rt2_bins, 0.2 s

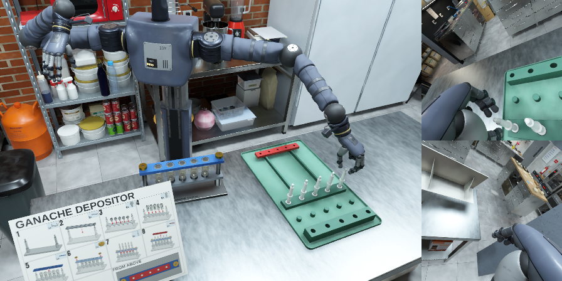R 379 -270 402, 0 0 -100, 100 0 0, 96, tips 15 -12 123, 21 106 124, 4 106 125, -13 107 122, -28 104 102. L 378 810 122, 0 0 -100, -48 -88 0, 25, tips 15 -27 124, 24 -67 125, 6 -67 126, -10 -40 66, -22 -39 60. Base. Camera 1350 443 914, -79 -13 -60, -18 98 2

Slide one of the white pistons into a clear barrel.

0 128 128 128 128 128 128 0 128 128 128 128 128 128 128 128 128 128 128 128 128 128 128 128 128 116 128 128 128 207 129 124 127 128 130 127 128 131 127 128 128 127 129 128 127 128 128 128
